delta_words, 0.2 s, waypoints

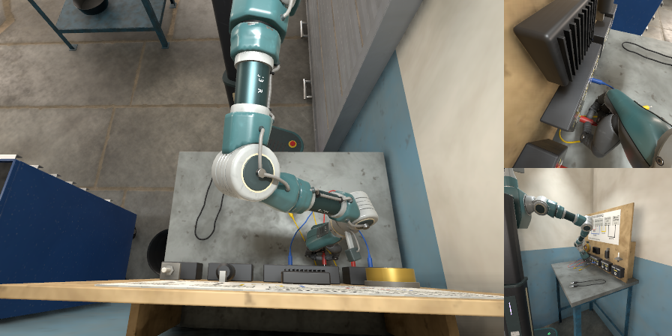R 164 834 41, 25 85 -46, -95 31 4, 0, tips 18 36 106, 18 56 108, 7 45 63, -10 43 56, -22 42 51. Base. Camera 1705, -5 93 37, 100 5 0

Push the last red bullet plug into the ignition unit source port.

R left 1 up 2 near 13 tipnear 2 open 1t503518490i504482488m500500500r500500500l500500501 B500500500
